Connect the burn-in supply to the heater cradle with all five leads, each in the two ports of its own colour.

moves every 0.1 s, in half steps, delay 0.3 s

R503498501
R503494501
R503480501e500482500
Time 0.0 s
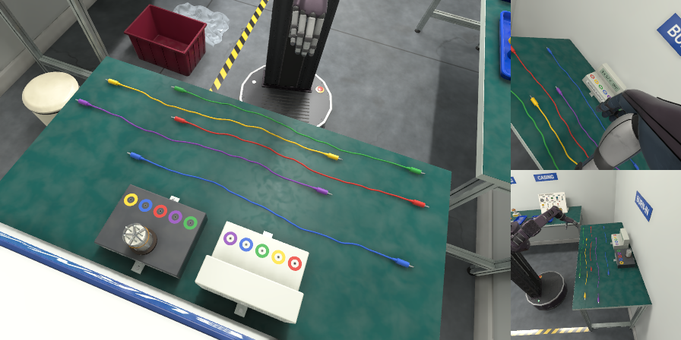C564 R534606386500600500490500400080t513490603i518589604m503590605r489590602l476588586e482559452

R503462501e500464500
R503448503e500450500
R503450503e500450500
R503460503e498456501
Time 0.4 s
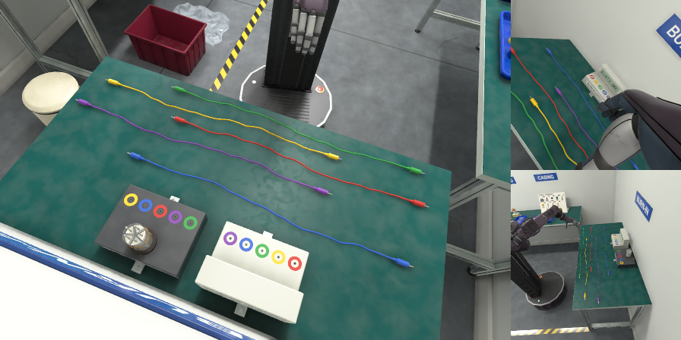C564 R534604386501600500490500400080t513490603i518589604m503590605r489590602l476588586e482558452

R503476501e497474499
Re497492499
hold
hold
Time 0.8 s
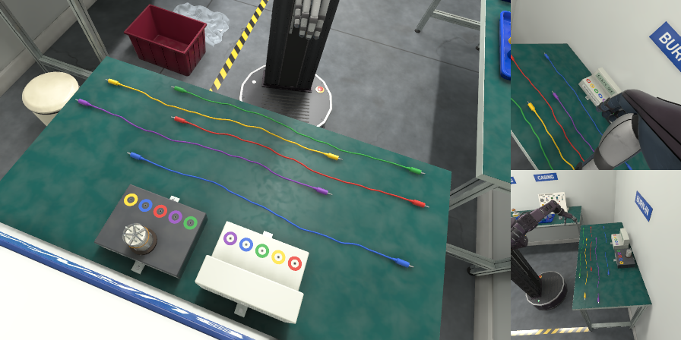C564 R534595386501600500490500400080t513490603i518589604m503590605r489590602l476588586e482549452

hold
hold
B503502499
B510506498
B520512495
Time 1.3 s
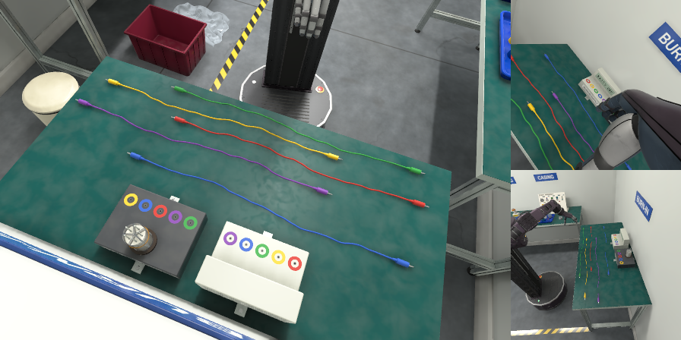C564 R534595386501600500490500400080t513490603i518589604m503590605r489590602l476588586e482548452

B530518493
B538523491
B544526490
B551530489
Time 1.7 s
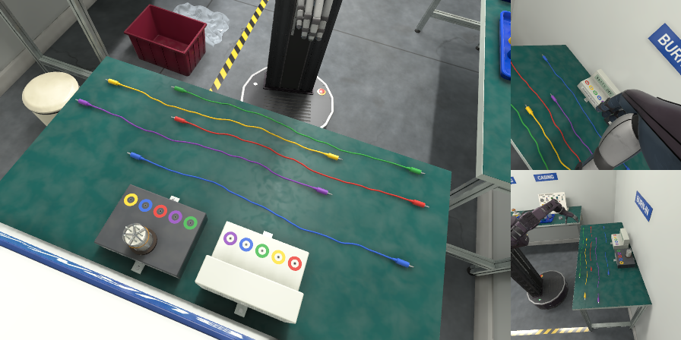C564 R535594382501600500489500401080t513490603i518589604m503590605r489590602l476588586e484548448

B556533487
B560535486
R503502497 B561536486
B562536486
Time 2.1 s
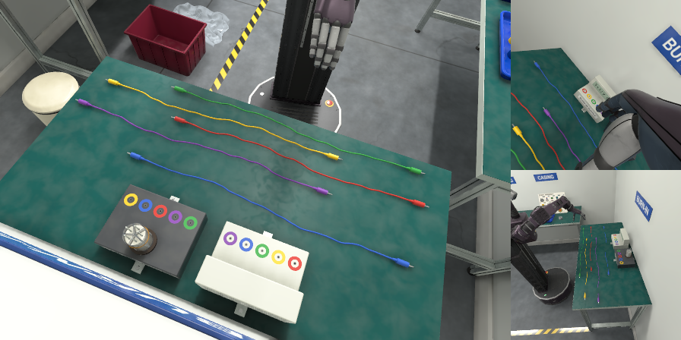C564 R540595362501600500486500401080t513490603i518589604m503590605r489590602l476588586e490548432

B562536486
B559535487
B554532488
B549529488
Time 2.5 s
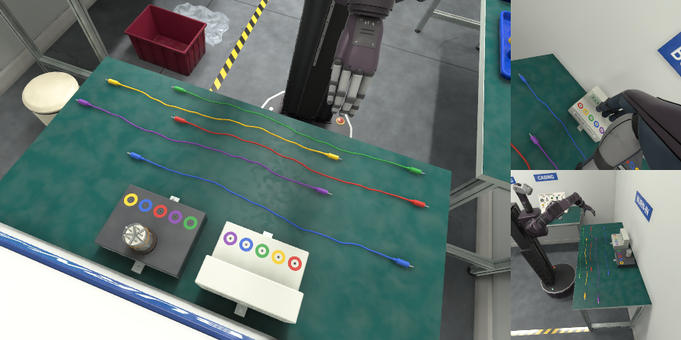C564 R546595336501600500482500402080t513490603i518589604m503590605r489590602l476588586e499548409

B543525490
B536522492
B527516494
B518511495
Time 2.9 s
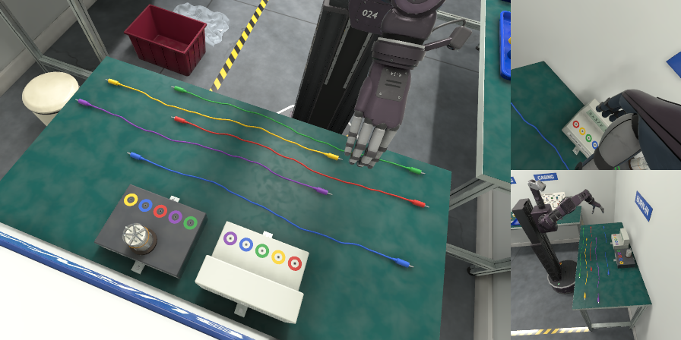C564 R550595313500600500479500402080t513490603i518589604m503590605r489590602l476588586e505548387

B509506497
hold
hold
hold
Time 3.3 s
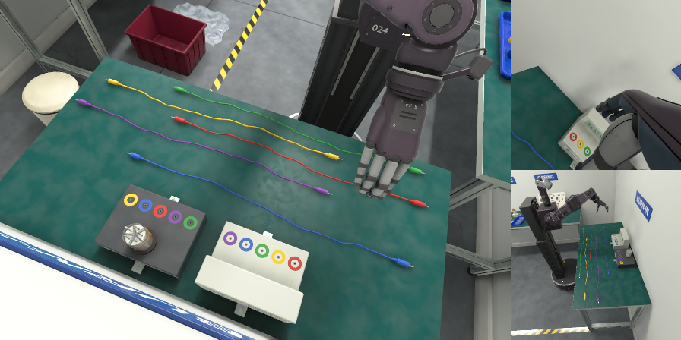C564 R552595302500600500477500403080t513490603i518589604m503590605r489590602l476588586e509548375

hold
hold
hold
hold
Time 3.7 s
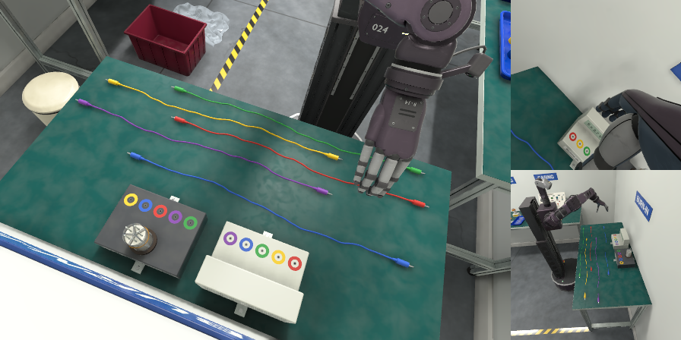C564 R551595303501600500477500403080t513490603i518589604m503590605r489590602l476588586e509548375

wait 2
Ri501500500r500489501l500497502
Rm501500500r500467495l501480506
Ri502500500m502500500r501448474l505453495
Rr502455458l506448471
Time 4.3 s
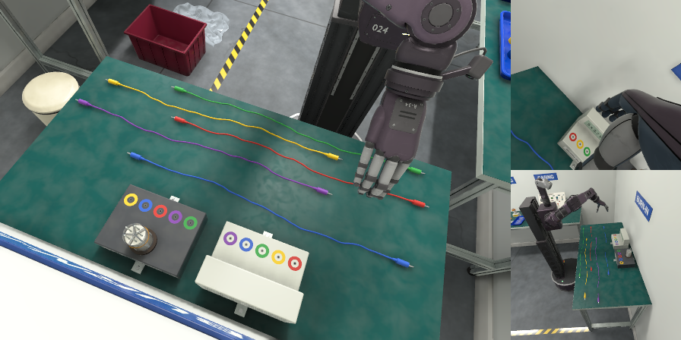C564 R552595303501600500477500403080t513490603i518589604m503590605r489590602l476588586e509548374

Rr502476459l504466461
Rr500495476l501490468
Rr500500492l500500486
Rr500501497
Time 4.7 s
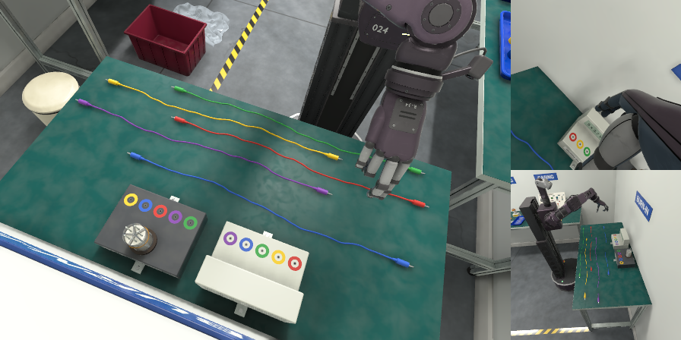C564 R552595303501600500477500403080t513490603i519589604m505590605r491539580l481543583e509548374

R505500502501500497500r501500499l501500498
R514506502503502492500
R528512502504506482500e504504494
R547522501507512470500e508506489
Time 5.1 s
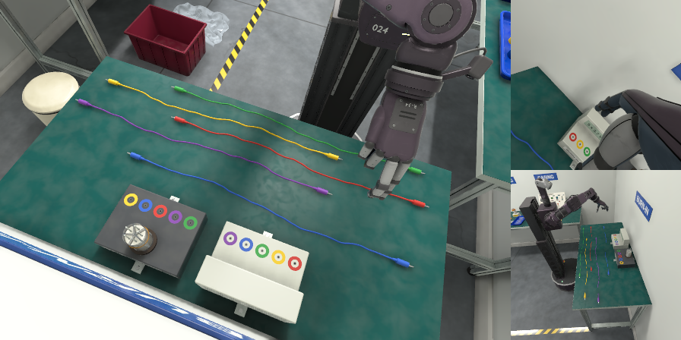C564 R552595303501600500477500403080t513489603i520589604m505590605r491534557l482532551e509548374

R564528503511518454500e510510484
R583532505518526442500e510518479
R597530505525534429500e512520476
R610528505532544417500e517524471
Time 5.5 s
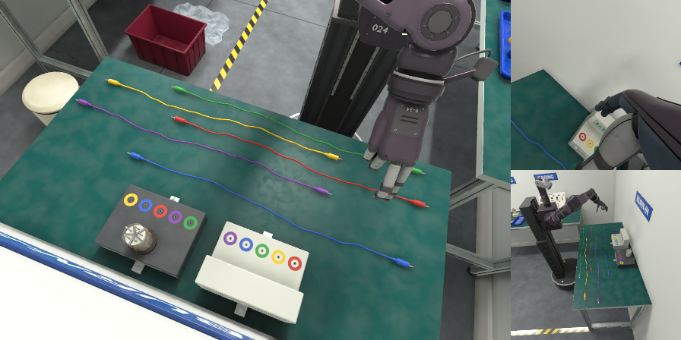C564 R556597303511599502474505404080t513489603i520589604m505590605r492534556l482533550e510548373

R617522501539554409500e519528470
R622514497551564401500e521534467
R622504488562574397500e524540463
R614498478576582392500e526544462
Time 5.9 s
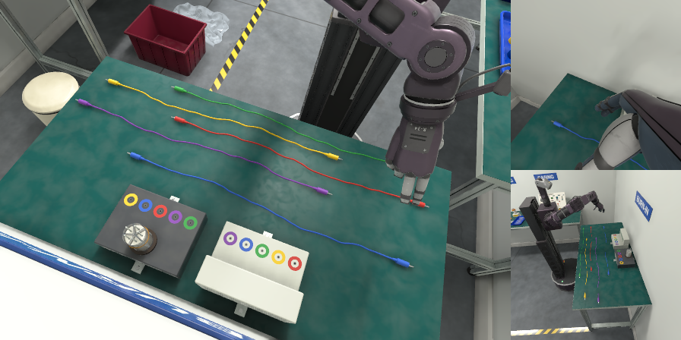C564 R575602303553584509463533413080t513489603i520589604m505590605r492534556l482533550e513552369

R602496467587590389500e529548463
R583500451598598388500e529550465
R564508441609602387500e532554466
R544518431616604388500
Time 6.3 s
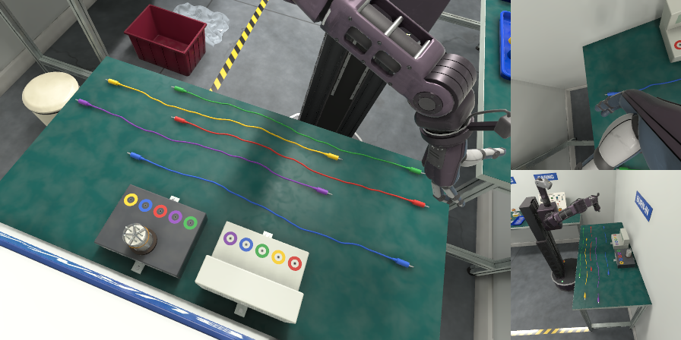C564 R599602301595530495471584454080t513489603i520589604m505590605r492534556l482533550e517559362

R522534424620606388500
R504548424620608388500
R488562428620610386500
R476572438613612387500e537556479
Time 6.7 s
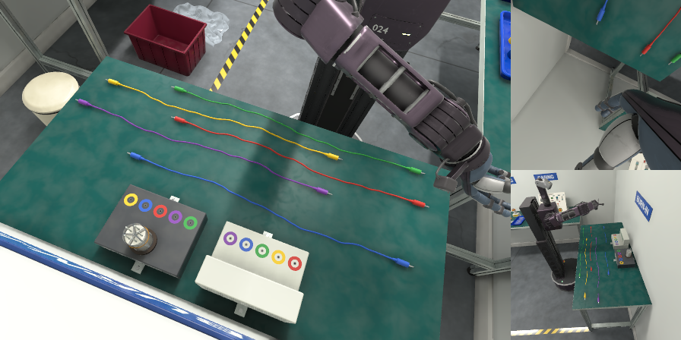C564 R611603286569486429545585526080t513489603i520589604m505590605r492534556l482533550e525571354

R463580449605612389500e535548485
R457582463595614392500e532546488
R453584479586616396500e529546492
R453582495578614405500
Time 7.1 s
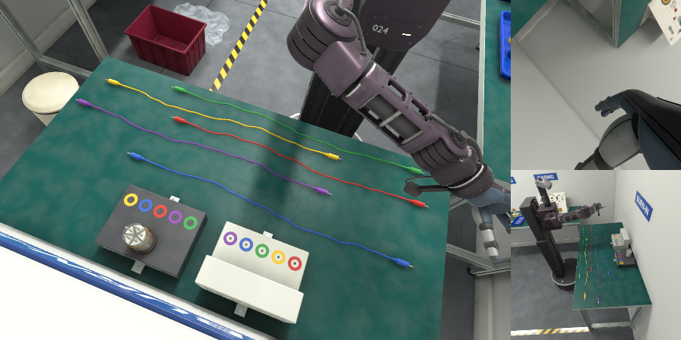C564 R606616271505528404599508508080t513489603i520589604m505590605r492534556l482533550e532581350

R455578509567610415500e528536493
R461574520557604427500e527530495
R467568528549598437500e529524495
R473560536544590449500e523526497
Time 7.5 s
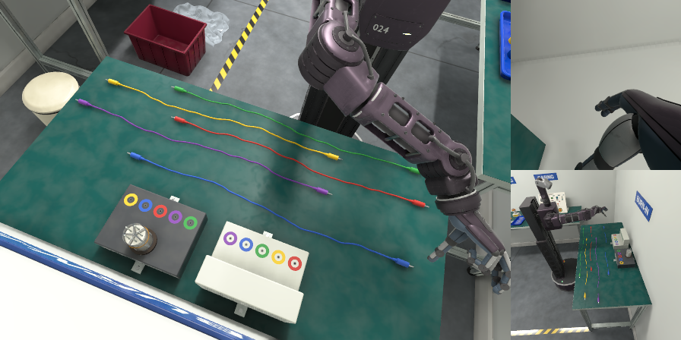C564 R598632269482575436572466440080t513489603i520589604m505590605r492534556l482533550e536588349

R478554540537580459500e518522500
R483542538531568469500e519518497
R488534535524554477500e516514496
R494528528520542486500e513512500
